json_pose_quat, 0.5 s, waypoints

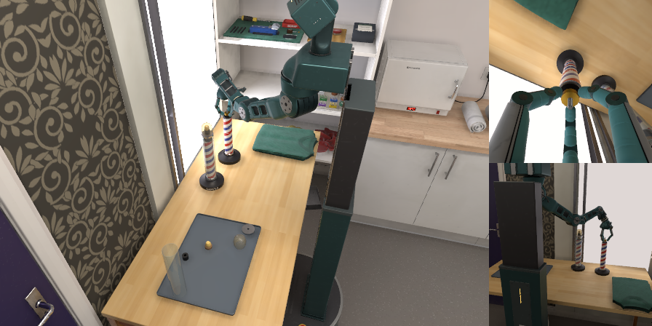R 500 -422 307, 0 0 -100, 3 100 0, 31, tips 0 -24 152, 20 12 152, -21 12 152. Base. Camera -56 1059 1271, 23 -73 -64, -96 -29 -1
{"arm": {"position": [0.500, -0.422, 0.307], "rotation": [0.000, -0.013, -1.000, -0.002], "gripper": 0.031, "thumb": [0.000, -0.024, 0.152], "index": [0.020, 0.012, 0.152], "middle": [-0.021, 0.012, 0.152]}, "base": [0.000, 0.000, 0.000]}

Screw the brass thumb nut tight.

{"arm": {"position": [0.499, -0.423, 0.307], "rotation": [-0.003, 0.307, -0.952, 0.001], "gripper": 0.025, "thumb": [0.000, -0.021, 0.153], "index": [0.019, 0.010, 0.152], "middle": [-0.017, 0.010, 0.153]}}
